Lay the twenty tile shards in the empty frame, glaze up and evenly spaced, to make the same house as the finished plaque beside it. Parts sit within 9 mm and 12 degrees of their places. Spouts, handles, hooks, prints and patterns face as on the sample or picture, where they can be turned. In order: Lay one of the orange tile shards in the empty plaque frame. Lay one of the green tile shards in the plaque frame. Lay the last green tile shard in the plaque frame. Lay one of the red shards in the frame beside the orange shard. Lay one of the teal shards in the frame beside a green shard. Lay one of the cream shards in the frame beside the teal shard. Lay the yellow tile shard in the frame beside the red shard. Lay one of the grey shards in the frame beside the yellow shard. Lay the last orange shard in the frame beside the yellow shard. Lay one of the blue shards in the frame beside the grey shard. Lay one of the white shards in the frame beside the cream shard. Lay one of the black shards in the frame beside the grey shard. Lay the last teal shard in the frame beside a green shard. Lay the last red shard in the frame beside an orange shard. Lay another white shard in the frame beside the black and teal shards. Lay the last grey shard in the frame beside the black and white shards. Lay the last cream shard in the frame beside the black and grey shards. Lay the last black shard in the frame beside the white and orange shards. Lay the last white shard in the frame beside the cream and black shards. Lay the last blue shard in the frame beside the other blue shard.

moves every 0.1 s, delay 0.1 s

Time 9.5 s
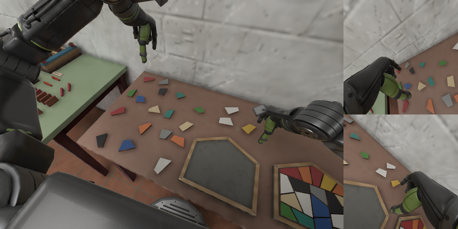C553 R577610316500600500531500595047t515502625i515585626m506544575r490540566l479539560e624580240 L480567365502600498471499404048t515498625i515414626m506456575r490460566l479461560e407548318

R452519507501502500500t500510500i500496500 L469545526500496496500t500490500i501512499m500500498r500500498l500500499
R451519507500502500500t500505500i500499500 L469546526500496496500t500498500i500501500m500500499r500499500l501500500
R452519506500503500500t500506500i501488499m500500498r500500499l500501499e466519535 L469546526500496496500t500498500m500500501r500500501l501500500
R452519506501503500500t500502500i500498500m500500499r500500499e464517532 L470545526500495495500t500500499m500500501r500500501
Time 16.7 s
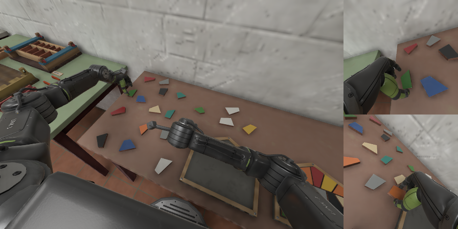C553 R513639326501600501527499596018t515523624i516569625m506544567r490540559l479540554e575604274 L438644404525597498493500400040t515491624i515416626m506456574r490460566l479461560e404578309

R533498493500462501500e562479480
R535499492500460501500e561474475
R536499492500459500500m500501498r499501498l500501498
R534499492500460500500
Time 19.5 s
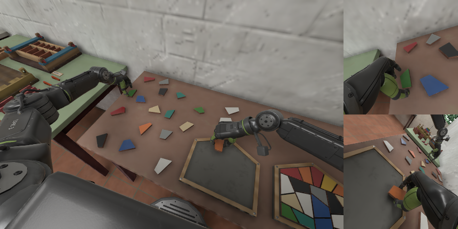C553 R551642318499600502403499525019t516523624i516569625m506545563r490543556l478542551e619578254 L437646404525597498493500400040t515491624i515416626m506456574r490460566l479461560e403579310

R501506498 L501507499
R501507498 L501504499
R500505498
R500502499
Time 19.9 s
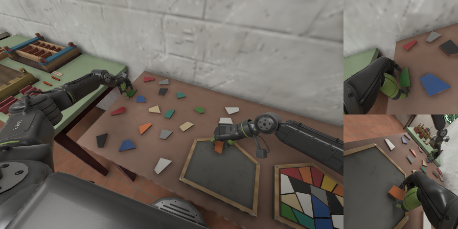C553 R552645318499600502403499525019t516523624i516569625m506545563r490543556l478542551e619579254 L438649404525597498493500400040t515491624i515416626m506456574r490460566l479461560e405581310

R500500499 L500498498500499500500
hold
hold
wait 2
L501500499
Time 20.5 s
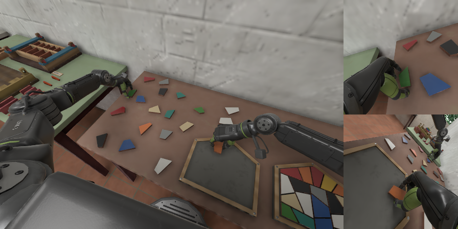C553 R552646318499600502403499525019t516523624i516569625m506545563r490543556l478542551e619580254 L437649404525597498494500400040t515491624i515416626m506456574r490460566l479461560e405581310

L501501499
L501501498
L501501498
L500501499
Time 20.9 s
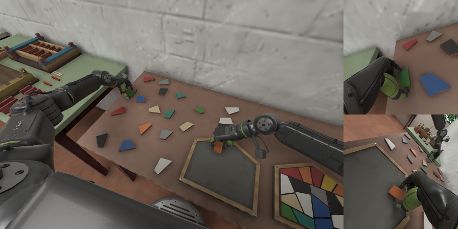C553 R552646318499600502403499525019t516523624i516569625m506545563r490543556l478542551e619580254 L437650404525597498494500400040t515491624i515416626m506456574r490460566l479461560e405581310

L501501499
L501501499
L501498499
L501498498
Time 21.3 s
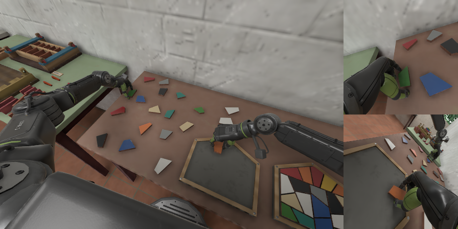C553 R552646318499600502403499525019t516523624i516569625m506545563r490543556l478542551e619580254 L437651405525597498494500400040t515491624i515416626m506456574r490460566l479461560e406582310

Lt500500501
hold
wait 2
L501498498
L501497499
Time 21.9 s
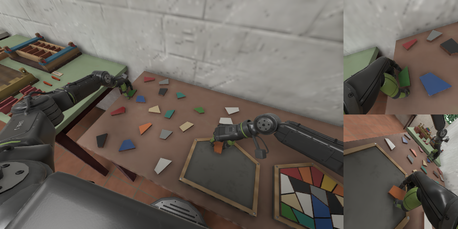C553 R552646318499600502403499525019t516523624i516569625m506545563r490543556l478542551e619580254 L437651404525597498494500400040t515491625i515416626m506456574r490460566l479461560e406581310

hold
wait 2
Rt501508499i501493499 Lt500498500i500504500
Rt499500500i500499500
Rt500498500i500502500 Li500504500
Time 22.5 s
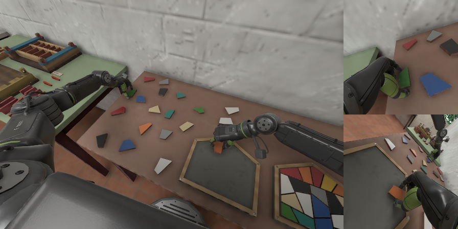C553 R552646318499600502403499525019t516523624i516569625m506545563r490543556l478542551e619580254 L437651404525597498494500400040t515491625i515416626m506456574r490460566l479461560e405581310

Rt500496500i500504500 Lt500497500i500505500
Li500505500
Li500505500
Ri500502500m500499505r500498504l500498504 Lt500497500i500506500
